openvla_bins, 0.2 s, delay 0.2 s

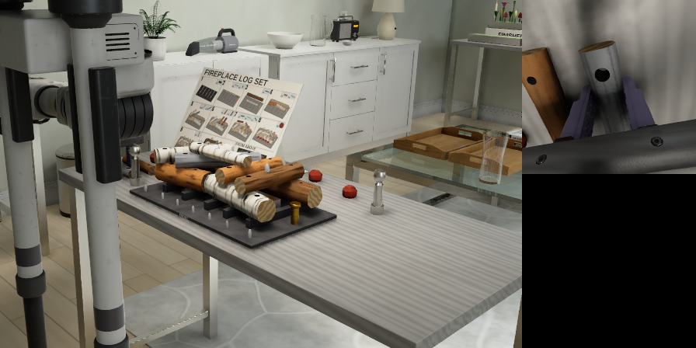R -391 -13 1835, -3 95 31, -72 19 -66, 31. Base. Camera 565, 2 -95 -30

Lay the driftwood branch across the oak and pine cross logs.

134 122 125 126 130 128 0 128 128 128
